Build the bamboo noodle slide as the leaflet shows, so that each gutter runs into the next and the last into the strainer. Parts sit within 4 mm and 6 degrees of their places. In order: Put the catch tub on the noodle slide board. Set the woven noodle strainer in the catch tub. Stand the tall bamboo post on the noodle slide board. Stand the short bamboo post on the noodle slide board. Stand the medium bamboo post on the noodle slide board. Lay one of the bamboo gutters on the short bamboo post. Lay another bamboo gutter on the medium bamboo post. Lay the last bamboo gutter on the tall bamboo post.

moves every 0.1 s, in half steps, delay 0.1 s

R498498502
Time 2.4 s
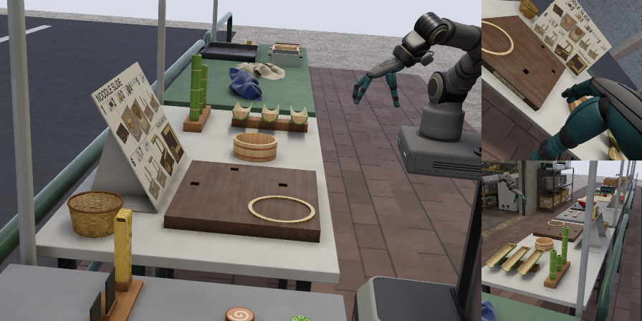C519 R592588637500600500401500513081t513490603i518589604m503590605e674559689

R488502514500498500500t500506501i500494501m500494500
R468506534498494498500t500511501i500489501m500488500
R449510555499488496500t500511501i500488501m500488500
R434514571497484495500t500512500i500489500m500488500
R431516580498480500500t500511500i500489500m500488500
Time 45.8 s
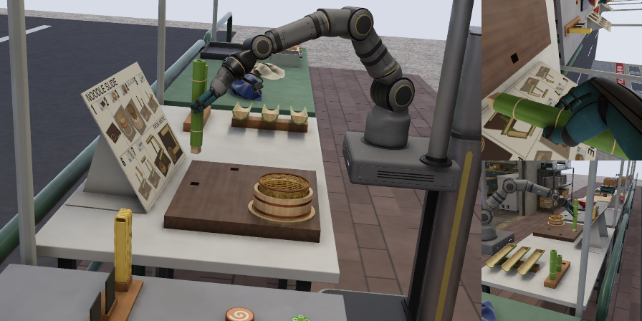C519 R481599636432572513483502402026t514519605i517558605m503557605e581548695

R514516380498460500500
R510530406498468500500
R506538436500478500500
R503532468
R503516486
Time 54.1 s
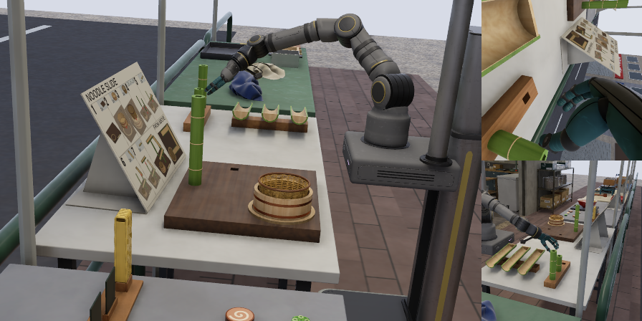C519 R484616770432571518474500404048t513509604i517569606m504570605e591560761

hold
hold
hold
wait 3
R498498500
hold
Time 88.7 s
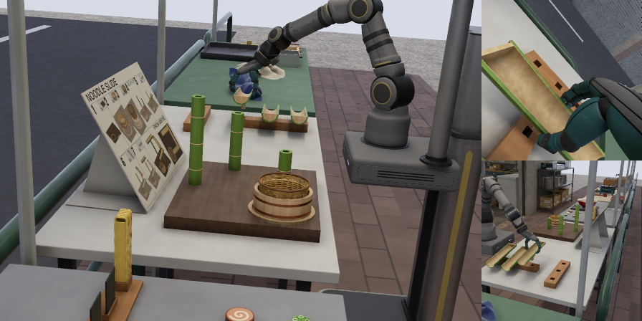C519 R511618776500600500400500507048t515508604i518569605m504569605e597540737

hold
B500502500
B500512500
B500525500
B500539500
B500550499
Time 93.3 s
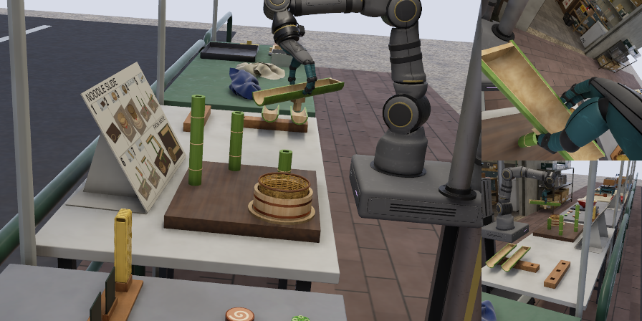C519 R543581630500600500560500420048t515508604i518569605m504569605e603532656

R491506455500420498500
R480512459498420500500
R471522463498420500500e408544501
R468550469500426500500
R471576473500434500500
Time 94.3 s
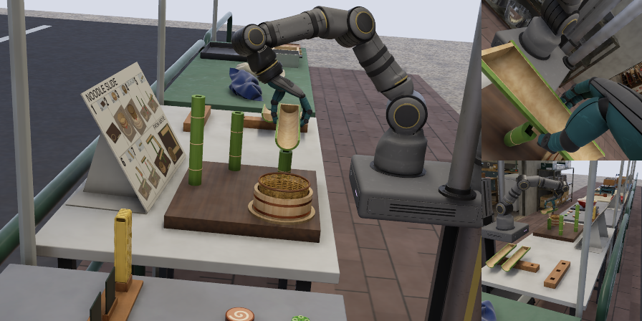C519 R536599618501600501600499494048t515508604i518569605m504569605e575545657

hold
R500502502
R499506504
R499512504
R499514504
R500514502
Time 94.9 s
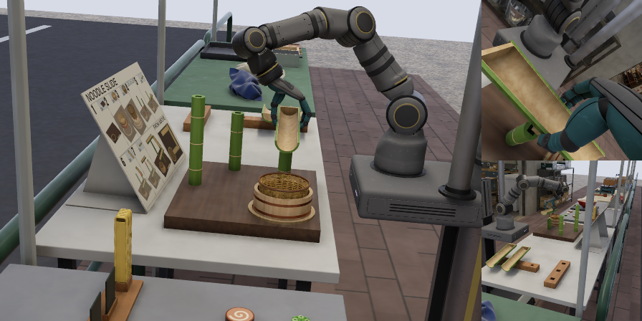C519 R536600618501600501600499494048t515508604i518569605m504569605e575545657

R500510502
R500508502
R500508502
R500510502
R500510502
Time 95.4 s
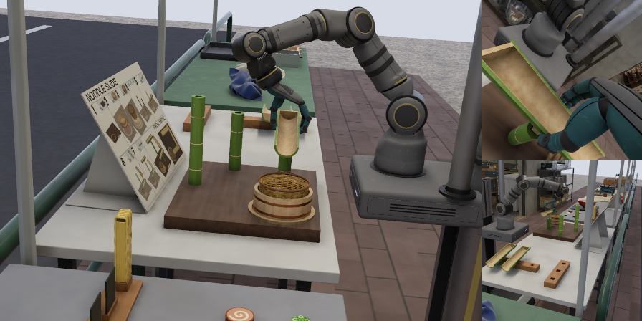C519 R536603618501600501600499494048t515508604i518569605m504569605e575546657

R502508500
hold
hold
R500498502
hold
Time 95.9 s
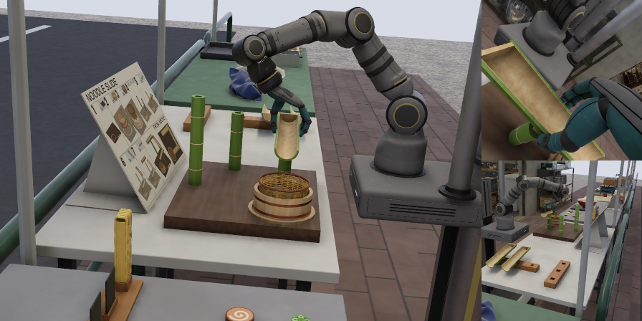C519 R536605618501600501600499494048t515508604i518569605m504569605e575546657

R500500502
R500510502
R500520502
R500522502
R500520502
hold
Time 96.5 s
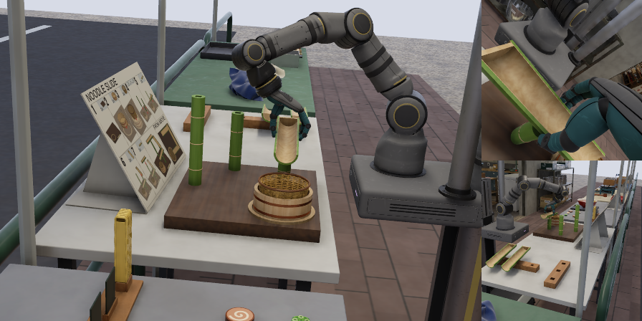C519 R536608618501600501600499494048t515508604i518569605m504569605e574546657

hold
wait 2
Rt497487500i500511500m500513500
Rt496482499i500515499m501520499
Rt496480498i500518498m501521499
Rt498489498i500509499m500510499
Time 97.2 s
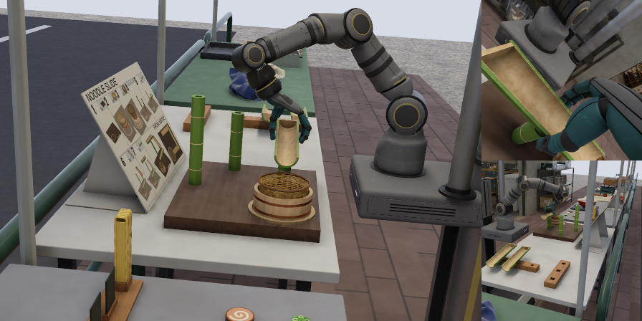C519 R536609618501600501600499494064t513500605i518577605m505578605e574546657

Rt499501500i500500501m499497500
Rt500507501i500495501m499492500
Rt500507501i500495501
Rm499496501
Rt500502501
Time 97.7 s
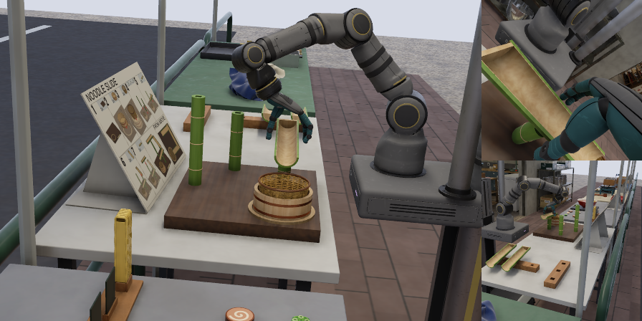C519 R536609618501600501600499494072t511497604i518581605m504582605e574546657

hold
hold
hold
hold
R500474502t502499500i500501501m500501500
R499448504500502498500
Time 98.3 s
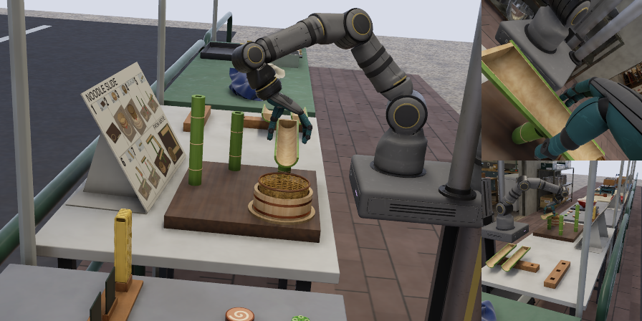C519 R536609618501600501600499494071t511498605i518581605m503581606e574546657

R498422520500510500500i500501500
R497416542500524500500
R498436579500544500500
R497466610500562498500
R497494630500574498500
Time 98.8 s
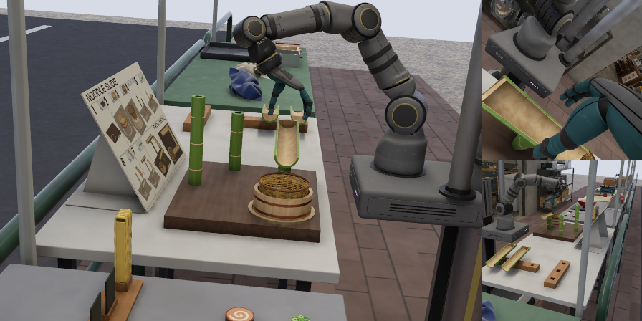C519 R536594629501600501596499473072t513497605i518582605m503582606e582541661

R496510636500578500500
R496516636500578500500
R496518636500578500500
R496518636500578500500
R496518636502578500500
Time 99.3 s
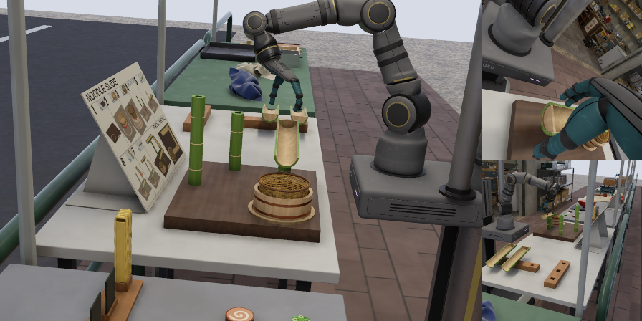C519 R536597655501600500570499428072t513497605i518582605m503582606e591538667

R496520636502578500500
R496520636502578500500
R494520636500578500500
R496518636500578500500
R496518636500578500500
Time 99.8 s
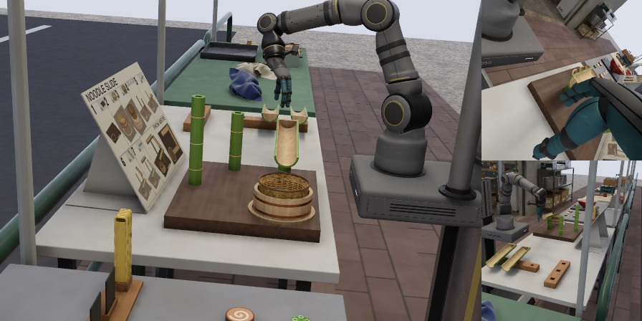C519 R535601686501600499513499401072t513497605i518582605m503582606e595539676

R496518636502578500500
R496518636502578500500
R496518634502578500500
R496518636502578500500
R496516634502578500500
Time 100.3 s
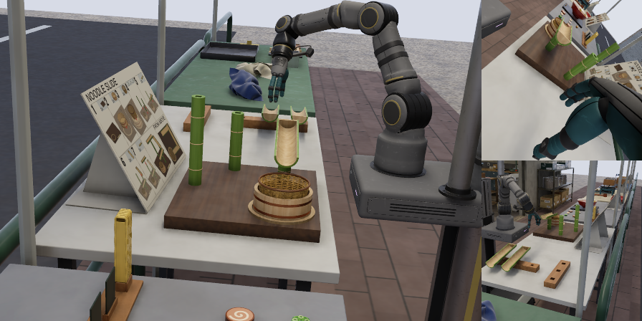C519 R535605715501600499457500410072t513497605i518582605m503582606e596543685

R494514636502580500500
R494514636502580500500
R494512636502580500500
R494510634502578500500
R494508634502578500500
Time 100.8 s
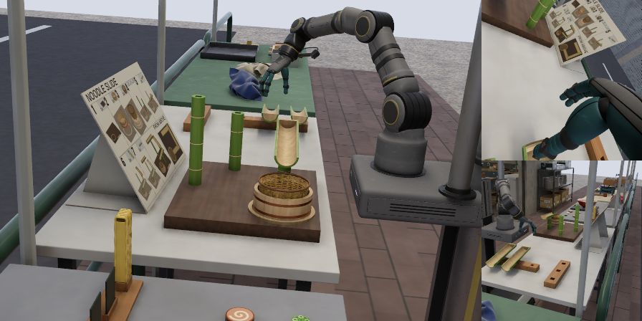C519 R535608741501600499417500444072t513497605i518582605m503582606e596548693

R494510634502578500500
R493524631502576500500
R493540621502570500500
R493556591504554501500
R494562558504536501500
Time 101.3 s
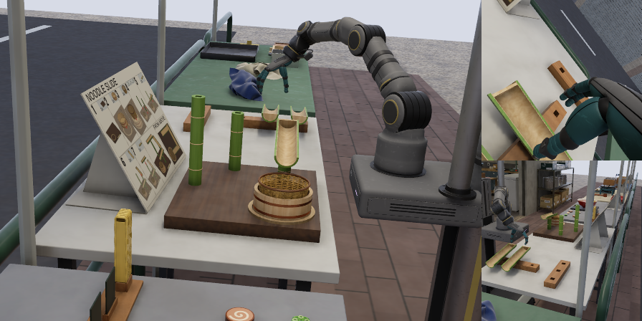C519 R535613769501600499400501496072t513497605i518582605m503582606e594559702

R496546528
R496526509
hold
hold
hold
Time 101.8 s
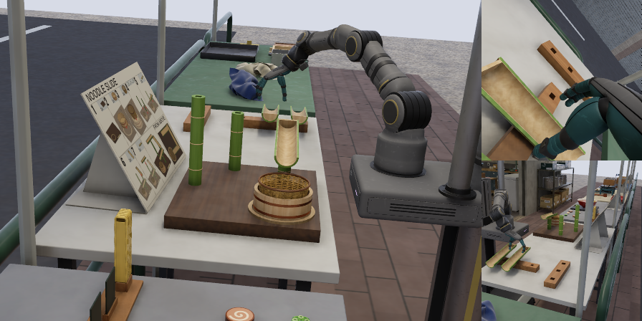C519 R535620774501600500400501507072t513497605i518582605m503582606e593563705

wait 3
R498498498
hold
hold
R498500498
hold
hold
R500514498500502502500
R500528498498502502500
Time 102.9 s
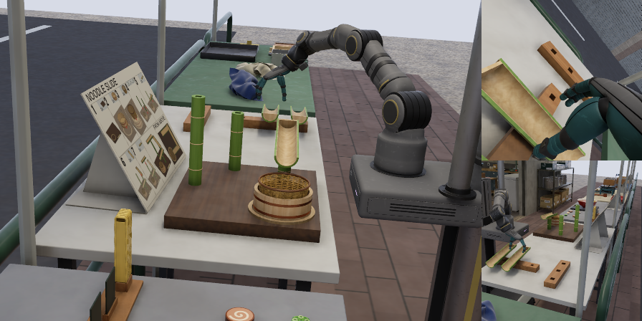C519 R534620774500600500400500507072t513497605i518582605m503582606e593563705

R500542498
R500546500
R500542500
R500532500
R500520500
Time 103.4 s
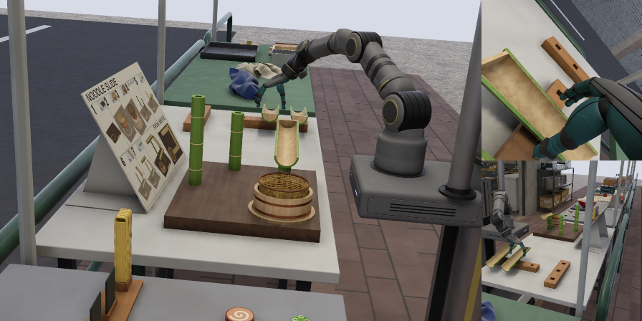C519 R534628774500600499400500508072t513497605i518582605m503582606e593564706

hold
hold
hold
Rt501505500i500494500m500494500
Rt502513500i500489501m500488500
Ri500489501
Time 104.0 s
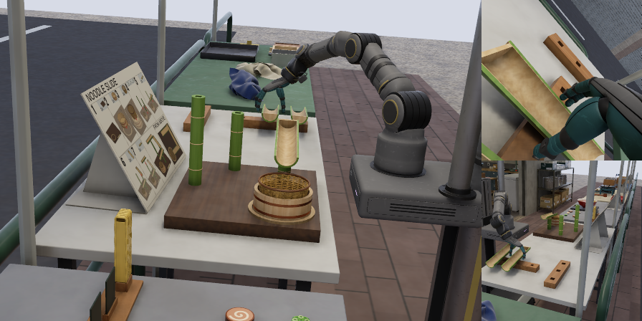C519 R534631774500600499400500508068t513499605i518579605m503579606e593565706

Ri500492500
hold
Rt501505499m500497499
Rt501507499i500498499m500496499
Rt500508498i500497499m500495498
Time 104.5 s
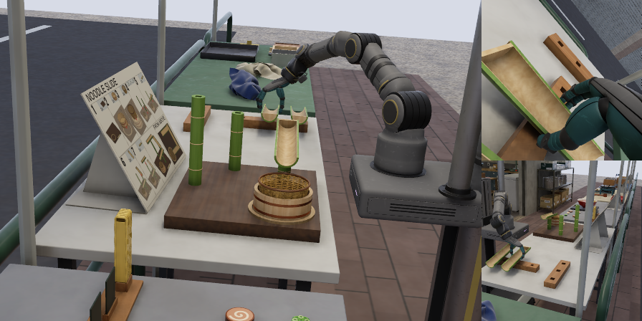C519 R534631774500600499400500508051t515508605i518571606m503571606e593565706

Rt500509499i499496499
Rt499510499i499495500m501495499
hold
hold
R500482500
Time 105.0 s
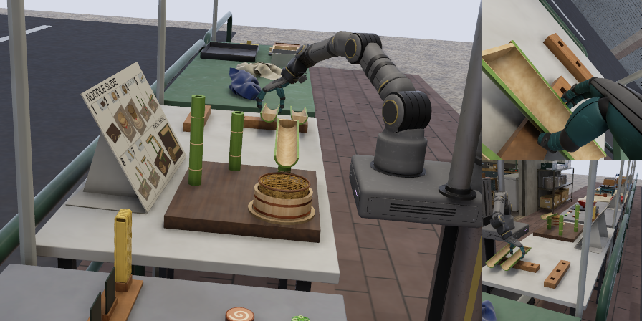C519 R534631774500600499400500508049t515509604i517570605m504570605e593565706

R500466500
R500450498
R500448498
R498462498
R498480500
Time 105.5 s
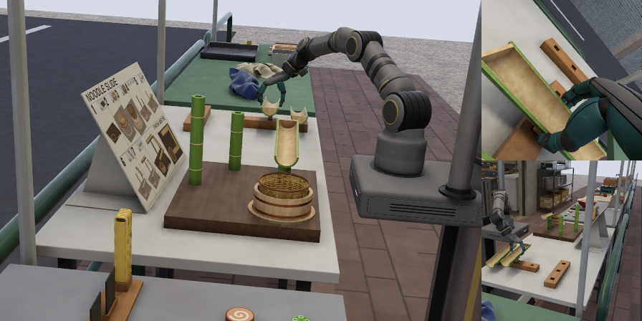C519 R535623774500600499400500508048t515509604i517570605m504570605e593563705

hold
R500498500
hold
hold
hold
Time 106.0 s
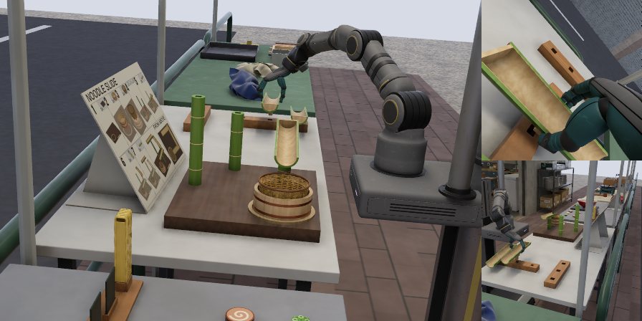C519 R535622774500600499400500508048t515509604i517570605m504570605e593563705

R495474497
R488446491500504500500
R466422476500510500500
R441416459500518502500
R414430441500526502500
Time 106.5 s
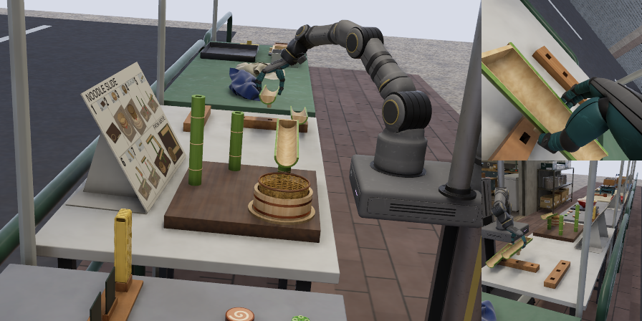C519 R531613772500600499401500511048t515509604i517570605m504570605e593561703

R396448431500534500500
R390468422498538500500
R390480413498538500500
R400482403500540502500
R408480393500542502500
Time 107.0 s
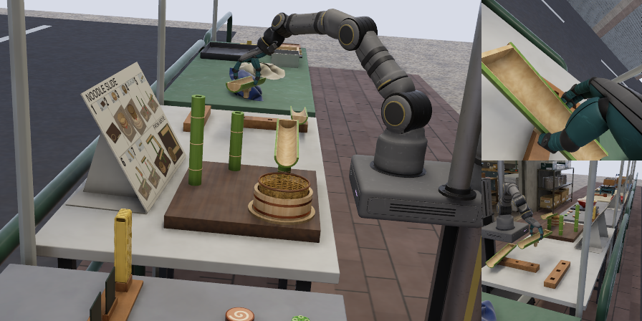C519 R510604757499600498406500535048t515509604i517570605m504570605e585553691

R422476383500542502500
R434474378500542502500
R445470374500544502500
R454468370500544502500
R463466365498544502500
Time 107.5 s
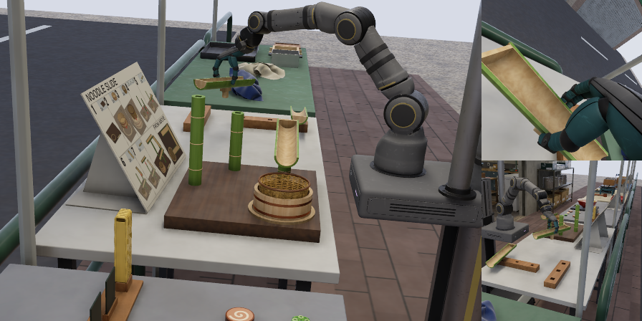C519 R493598729497600499424499565048t515509604i517570605m504570605e578545668

R469466365498542500500
R476464364498542500500
R482464363500542500500
R488464363500544502500
R496466362500544502500
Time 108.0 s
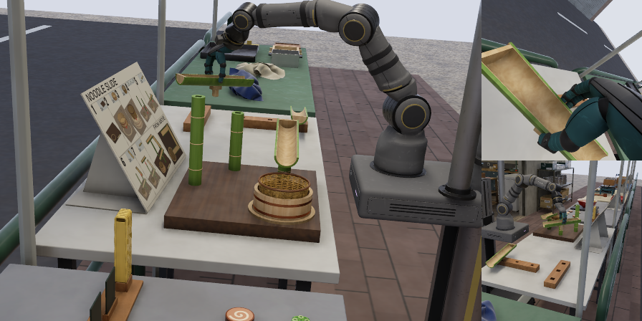C519 R488592704497600499445499583048t515509604i517570605m504570605e578543654

R505466362500542500500
R514466364498542500500
R527468365498540500500
R538468367498540500500
R550470370498538500500
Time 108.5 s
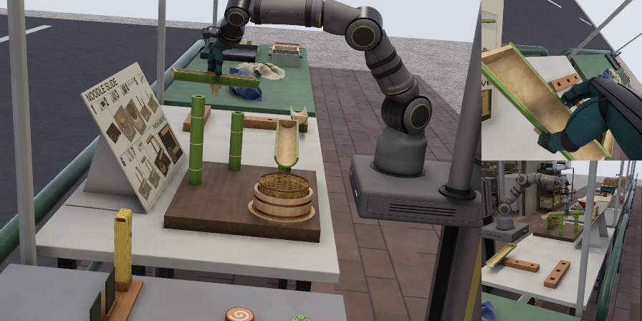C519 R489585675495600500473499596048t515509604i517570605m504570605e579544641

R559472375498538500500
R564480379498536500500
R563490385498534498500
R553506405500528498500e517506461
R539522431498520498500e513508468
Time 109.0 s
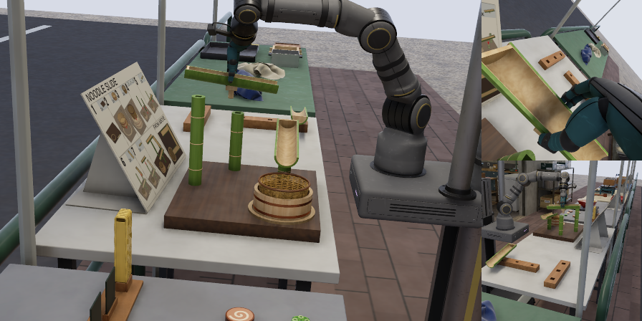C519 R501580648494600501499499600048t515509604i517570605m504570605e584544632

R524522462498512498500e508504479
R512514484
hold
hold
hold
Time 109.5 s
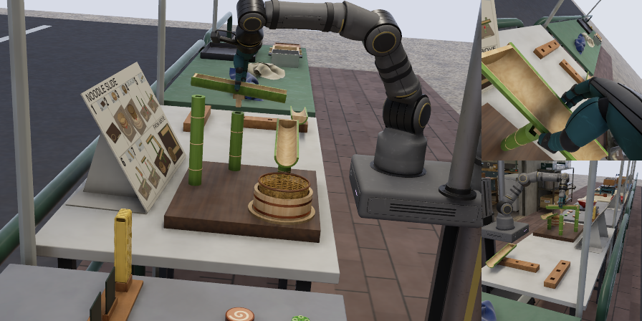C519 R505583641494600501506499600048t515509604i517570605m504570605e586544628

hold
hold
hold
R499500504
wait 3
R501502504
R501506504
R501510504
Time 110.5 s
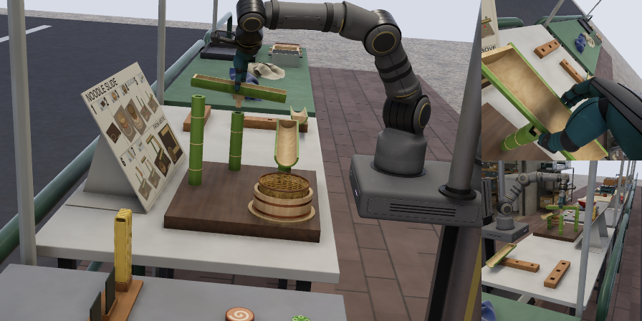C519 R505584642495600501506499600048t515509604i517570605m504570605e585544628

R499512504
R499512504
R500512502
R500510502
R500510502
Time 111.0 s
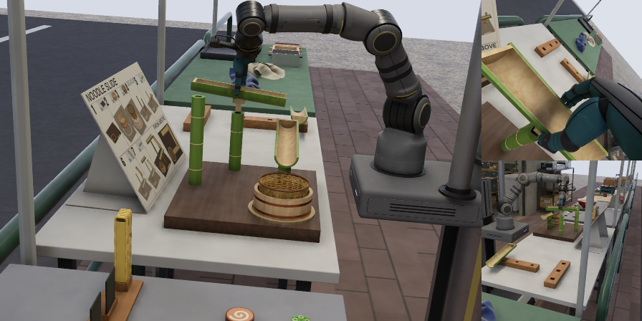C519 R505586642495600501506499600048t515509604i517570605m504570605e586544628

R500510502
R502510502
hold
R500504502
R500500502
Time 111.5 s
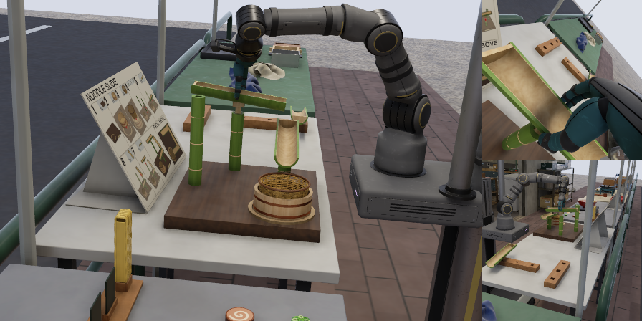C519 R505588642495600501506499600048t515509604i517570605m504570605e586544628

hold
hold
R500510502
R500520502
R500524502
R500520502
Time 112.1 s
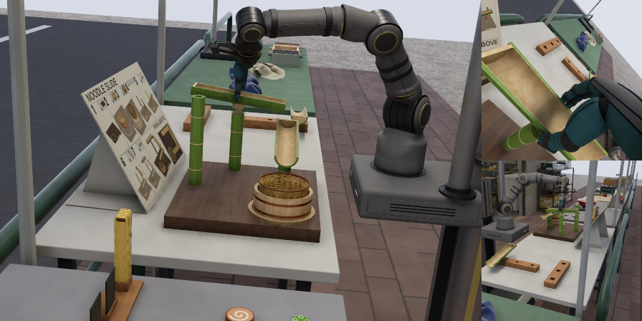C519 R505590642495600501506499600048t515509604i517570605m504570605e586544627

hold
hold
hold
hold
Rt497487500i500510500m500512500
Rt496481499i500513499m500520499
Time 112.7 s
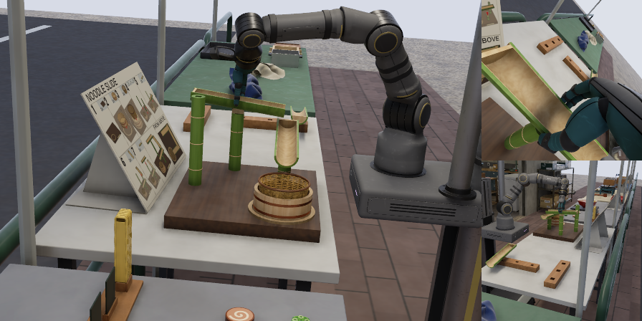C519 R505593642495600501506499600049t515509604i517570605m504570605e586544627

Rt496480498i499516498m501521499
Rt498489498i500508499m500508499
Rt499501500i500500501m500496500
Rt500506501i501496501m499492501
Rt500507501i501496501m499494501
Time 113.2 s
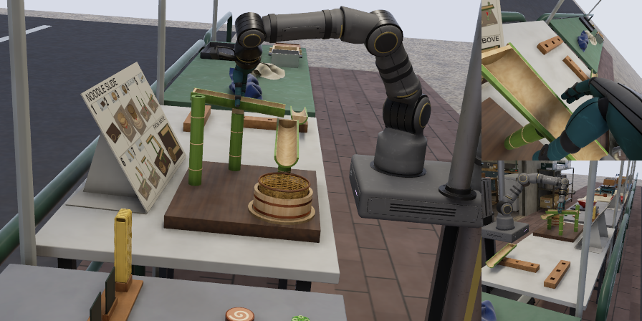C519 R505593642495600501506499600080t510492603i517584605m504586604e586544627

Rt501505501
Rm500498500
Rm500499500
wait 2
R500474502t501499500i500501500m500501500
R499448506
